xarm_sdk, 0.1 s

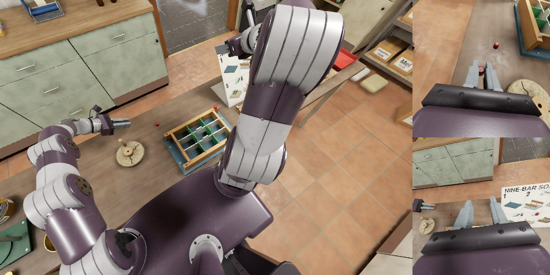R 435 -408 393, 82 7 -57, 9 -100 0, 40. L 597 41 67, 1 -83 -56, -100 0 -1, 16. Base. Camera -4 -37 775, 39 -26 -88, -56 -83 0
right.set_servo_cartesian([435.4, -408.2, 393.1, -179.6, -55.1, 4.6])
right.set_gripper_position(358)
left.set_servo_cartesian([597.2, 40.7, 66.7, -179.3, -55.8, -90.4])
left.set_gripper_position(149)
base.move(0.0, 0.0, 0.0)

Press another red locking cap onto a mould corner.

right.set_servo_cartesian([435.8, -407.9, 393.0, -179.6, -55.1, 4.6])
left.set_servo_cartesian([597.4, 40.8, 75.7, -179.4, -55.8, -90.3])
left.set_gripper_position(0)
base.move(0.1, 0.0, 0.0)
